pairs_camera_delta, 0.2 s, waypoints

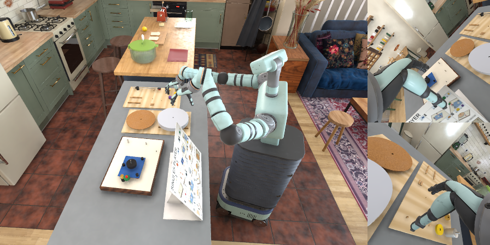R -83 -218 1655, -1 78 62, -95 -19 23, 81, tips 13 -10 103, 20 88 105, 6 90 105. L -6 -98 1143, 0 71 70, 100 7 -6, 81, tips 13 10 103, 20 -89 104, 5 -89 105. Base. Camera 1089, 1 -74 -68

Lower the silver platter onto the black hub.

R: position x=-2 y=+23 z=-17 rotation rx=-5.9 ry=-4.8 rz=-3.0 thumb thumb_x=+0 thumb_y=+0 thumb_z=+0 index index_x=+0 index_y=+1 index_z=+0 middle middle_x=+0 middle_y=+0 middle_z=+0 | L: position x=+12 y=-22 z=+42 rotation rx=+3.1 ry=-1.3 rz=-1.1 thumb thumb_x=+0 thumb_y=+0 thumb_z=+0 index index_x=+0 index_y=+0 index_z=+0 middle middle_x=+0 middle_y=+0 middle_z=+0 | base forward=+0 left=+0 turn_left=+0.0
